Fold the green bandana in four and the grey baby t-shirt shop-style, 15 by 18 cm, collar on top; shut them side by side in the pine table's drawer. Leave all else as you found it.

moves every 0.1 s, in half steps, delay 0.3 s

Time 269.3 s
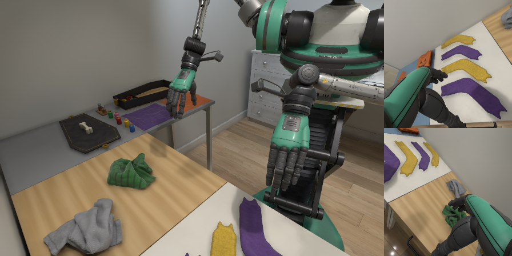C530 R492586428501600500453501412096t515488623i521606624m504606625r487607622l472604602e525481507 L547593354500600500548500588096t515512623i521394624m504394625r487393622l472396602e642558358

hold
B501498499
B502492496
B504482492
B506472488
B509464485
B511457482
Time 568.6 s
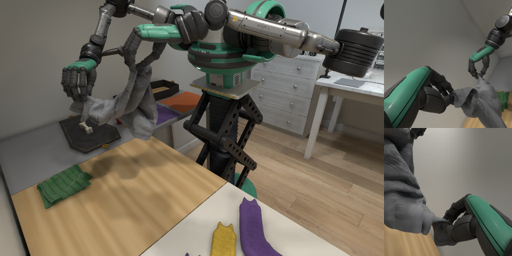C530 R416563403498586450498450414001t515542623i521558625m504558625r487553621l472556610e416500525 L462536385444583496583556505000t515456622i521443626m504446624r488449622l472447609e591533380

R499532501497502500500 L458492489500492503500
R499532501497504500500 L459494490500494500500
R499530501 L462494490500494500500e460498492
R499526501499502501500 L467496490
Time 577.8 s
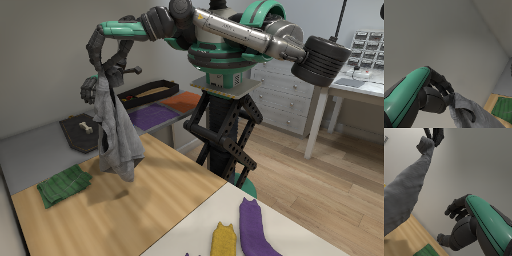C530 R413577428490574433480433429044t515517625i521576626m504577626r487576622l473579610e417528557 L444533381444583495583556507000t515456622i521443626m504446624r488449622l472447609e570535375

R506512508486518466500 L507498513499542493500
R506512508486516469500 L507498513497542494500
R506514508486516469500 L507498513497542494500
R507514507486516469500 L507498513499542493500
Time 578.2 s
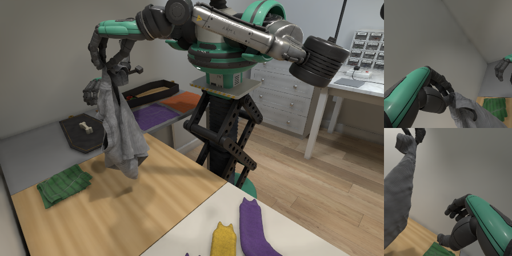C530 R415579430497569427458433439044t515517625i521576626m504577626r487576621l473579610e418531558 L446533383448585508584553485000t515456622i521443626m504446624r488449622l472447609e569536375

R507514507487518468500 L506500511499542493500
R509514506487518468500 L507498510499542493500e451496502
R509514506487516468500 L506498508499542493500e449488503
R507514504487510470500 L507498510497540494500
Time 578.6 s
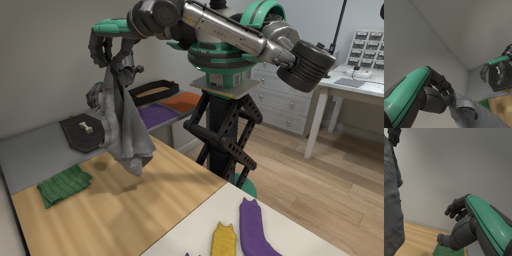C530 R416582431502561421437439451044t515517625i521576626m504577626r487576621l473579610e418534557 L447533386456587521578549460000t516456622i521443626m504446624r488449622l472447609e561538375

R504512504490506473500 L506500511496540496500
R504514504491502475500 L506500511493538496500
R507514504494500475500 L506500511493538496500
R507514501493498476500e507520513 L506500508494536497500
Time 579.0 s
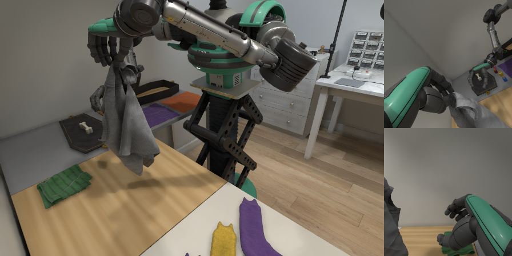C530 R418584432507553415420452464044t515517625i521576626m504577626r487576621l473579610e417536556 L449533389467589531565545439000t516456622i521443626m504446624r488449622l472447609e551536375

R507512501494498477500e517540523 L506500508494536497500
R508514503494498477500e524550527 L506500508494534497500
R508512503494500477500e526550525 L507500510494534497500
R508512503494500477500e528550522 L507500510494534497500
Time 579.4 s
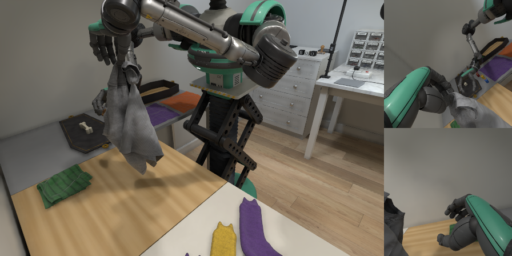C530 R419587432515546413413464466044t515517625i521576626m504577626r487576621l473579610e418539557 L451533391478591534547541422000t516456622i521443626m504446624r488449622l472447609e541534377

R510514501494498477500e530552518 L507502510494536497500
R508514500493498476500e530548518 L506500508494538497500
R510516499493500476500e530548513 L506502508494538497500e455468526
R510514499494500477500e527542510 L506500508493536499500e468452521
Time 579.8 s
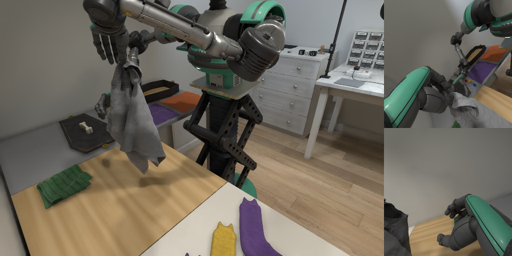C530 R421589432522540411408478467044t515517625i521576626m504577626r487576621l473579610e423549562 L452533392487593535528537411000t516456622i521443626m504446624r488449622l472447609e532531380

R507510499494500480500e524534507 L506500508493530499500e483434517
R507508499496500484500e518526507 L507500507494524497500e492424517
R506506500497500489500e514518503 L504500504497518497500e492426520
R506506500497500492500 L504500499499512499500e490442521
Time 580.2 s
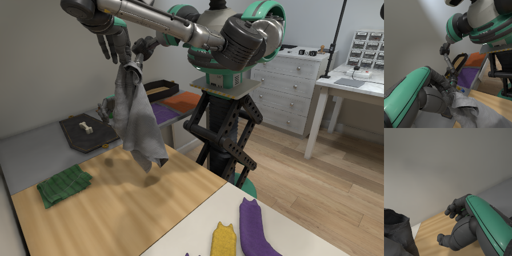C530 R423592432529532410406491467044t515517625i521576626m504577626r487576621l473579610e429558565 L454534394497594533504534406000t516456622i521443626m504446624r488449622l472447609e523524385

hold
hold
hold
hold
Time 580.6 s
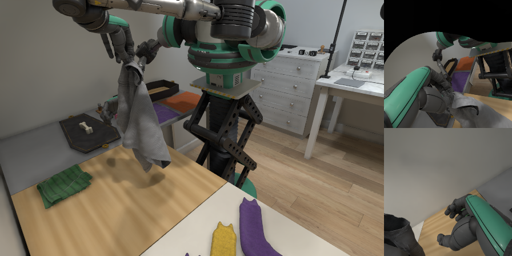C530 R424593432532527409406499467044t515517625i521576626m504577626r487576621l473579610e432562565 L455534395503595531491531405000t516456622i521443626m504446624r488449622l472447609e521510389

hold
hold
hold
hold
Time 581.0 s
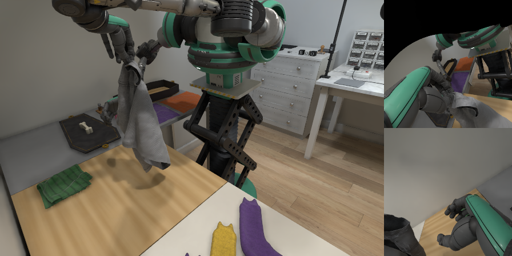C530 R424593432532526409406500467044t515517625i521576626m504577626r487576621l473579610e432562565 L455534395503595531491531405000t516456622i521443626m504446624r488449622l472447609e521509389

hold
hold
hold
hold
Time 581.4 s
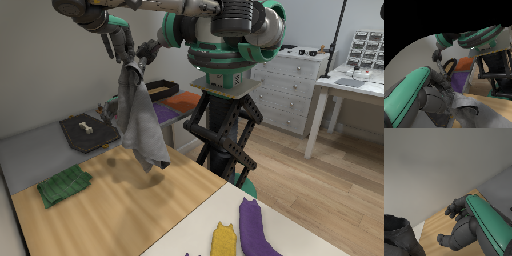C530 R424593432532526409406499467044t515517625i521576626m504577626r487576621l473579610e432562565 L455534395504595531491531405000t516456622i521443626m504446624r488449622l472447609e521509389

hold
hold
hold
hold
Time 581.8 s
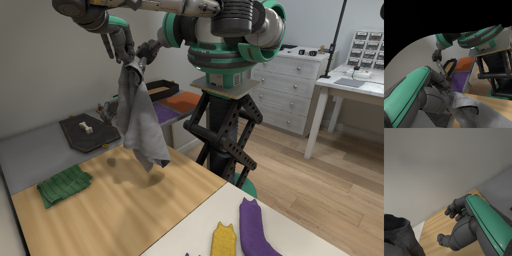C530 R424593432532526409406499467044t515517625i521576626m504577626r487576621l473579610e432562565 L455534395504595531491531405000t516456622i521443626m504446624r488449622l472447609e521509389

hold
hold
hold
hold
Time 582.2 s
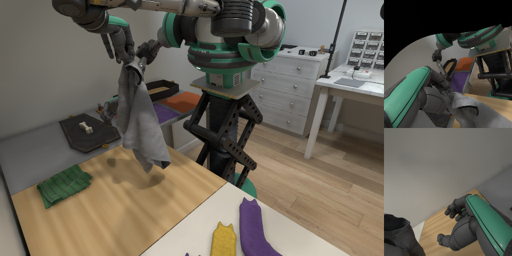C530 R424593432532526409406499467044t515517625i521576626m504577626r487576621l473579610e432562565 L455534395504595531491531405000t516456622i521443626m504446624r488449622l472447609e521509389

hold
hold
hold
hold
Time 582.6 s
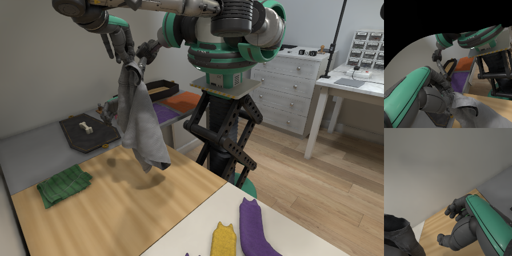C530 R424593432532526409406499467044t515517625i521576626m504577626r487576621l473579610e432562565 L455534395504595531491531405000t516456622i521443626m504446624r488449622l472447609e521509389

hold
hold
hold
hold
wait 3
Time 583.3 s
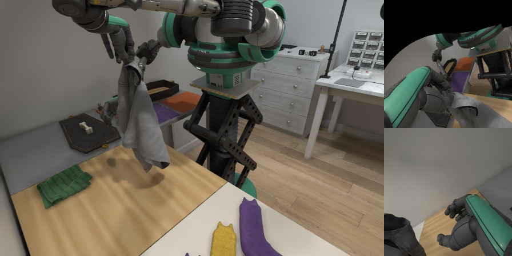C530 R424593432532526409406499467044t515517625i521576626m504577626r487576621l473579610e432562565 L455534395504595531491531405000t516456622i521443626m504446624r488449622l472447609e521509389

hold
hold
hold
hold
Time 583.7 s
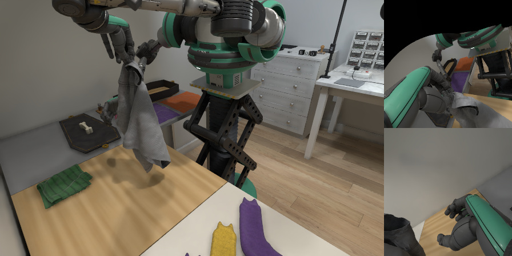C530 R424593432532526409406499467044t515517625i521576626m504577626r487576621l473579610e432562565 L455534395504595531491531405000t516456622i521443626m504446624r488449622l472447609e521509389

R504504496500498500500t500503500i500497500m500497500r500498500
R508508489499496499500t500505499i500497499m500499499l500497500e507520493
R517516480497494497500t500510498i500494499m500497499e515538487
R521520473497492497500t500501500i500499500m500498500r500499500e525550483
R525524469496492499500e528554477
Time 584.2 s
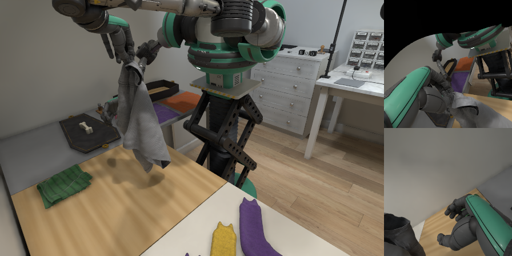C530 R425594431533526409406499466042t515519625i521575626m504575625r487575622l473579610e432563565 L455534395504595531491531405000t516456622i521443626m504446624r488449622l472447609e521509389

R525524466496490499500e530554473
R528528466496490499500e531552472
R525524466494490497500e530546470
R524522467494490497500e527540470
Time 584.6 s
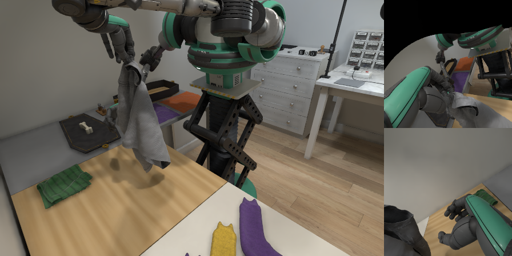C530 R429598426538523410408500461036t515522624i521573625m504573625r487574622l473576610e436572562 L455534395504595531491531405000t516456622i521443626m504446624r488449622l472447609e521509389

R522520469494490497500e522534469
R521518470497492497500e518528470
R518516470499494499500e514524472
R517514472
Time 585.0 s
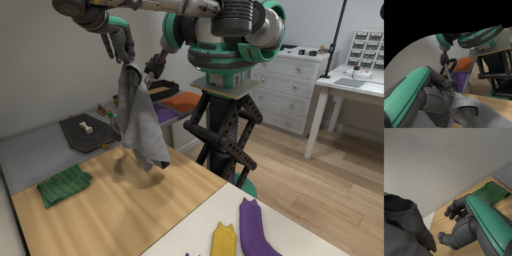C530 R435602419545519413411500454037t515521624i521573626m504573625r487574622l473576610e442581556 L455534395504595531491531405000t516456622i521443626m504446624r488449622l472447609e521509389

R518512473
R518512473
R517512474
R514510474
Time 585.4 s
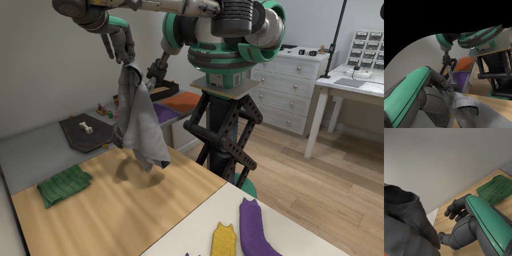C530 R438605413548517414413500451037t515521624i521573626m504573625r487574622l473576610e446587550 L455534395504595531491531405000t516456622i521443626m504446624r488449622l472447609e521510389

R514508474
R511508477
R508506483
R507504487
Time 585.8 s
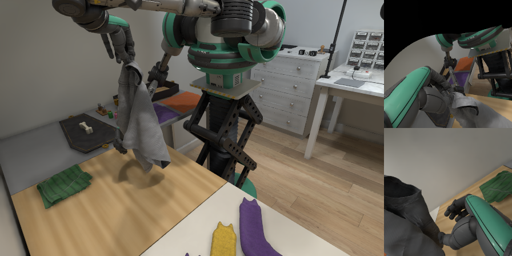C530 R442608408548517414413500451037t515521624i521573626m504573625r487574622l473576610e448590545 L455534395504595531491531405000t516456622i521443626m504446624r488449622l472447609e521509389

R504500490
R501500496
hold
hold
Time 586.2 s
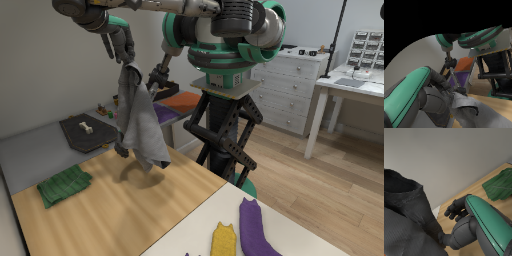C530 R443609404548517414413500451037t515521624i521573626m504573625r487574622l473576610e449591541 L455534395504595531491531405000t516456622i521443626m504446624r488449622l472447609e521509389

R501500499
R504500496
R506500491
R508500489
R510502487
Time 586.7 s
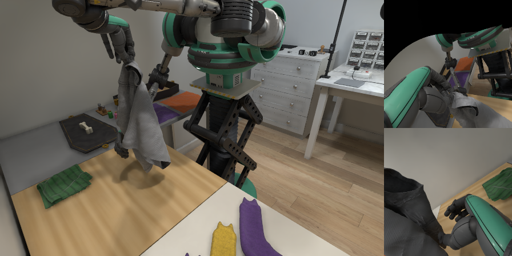C530 R443609404548517414413500451037t515521624i521573626m504573625r487574622l473576610e449592540 L455534395504595531491531405000t516456622i521443626m504446624r488449622l472447609e521509389

R511502486
R510502484
R511502483
R510504484
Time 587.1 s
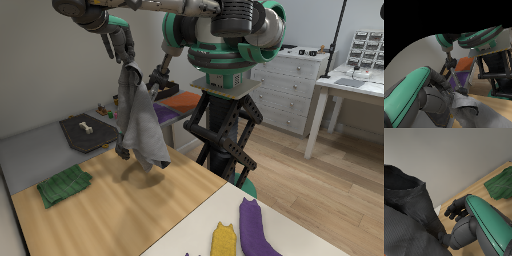C530 R445609402548517414413500451037t515521624i521573626m504573625r487574622l473576610e450592538 L455534395504595531491531405000t516456622i521443626m504446624r488449622l472447609e521509389

R511502483
R508502486
R508502489
R508502491
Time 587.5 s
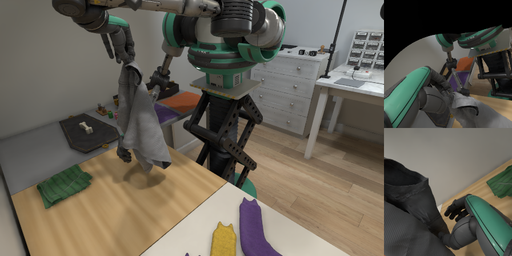C530 R447610398548517414413500451037t515521624i521573626m504573625r487574622l473576610e451594535 L455534395504595531491531405000t516456622i521443626m504446624r488449622l472447609e521509389

R506500494
hold
hold
hold
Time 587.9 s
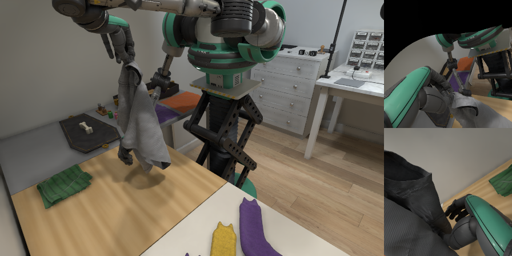C530 R449610396548517414413500451037t515521624i521573626m504573625r487574622l473576610e452595533 L455534395504595531491531405000t516456622i521443626m504446624r488449622l472447609e521509389

hold
hold
R501500499
hold
